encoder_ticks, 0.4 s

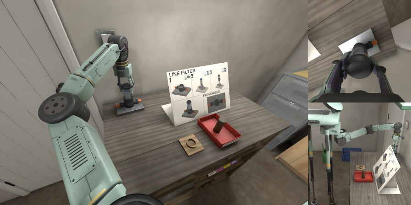R joints -26 103 75 66 -96 -108 165, 829 -82 148, 0 0 -100, 46 89 0, 54. Torso joints 618. Base. Head -21 39. Camera 236 -31 509, 72 -28 -63, -36 -93 0
1749,3218,2902,2804,954,815,3921,54,618,0,0,2048,1809,2492

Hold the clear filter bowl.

1751,3218,2905,2805,955,810,3920,68,618,0,0,2048,1810,2492
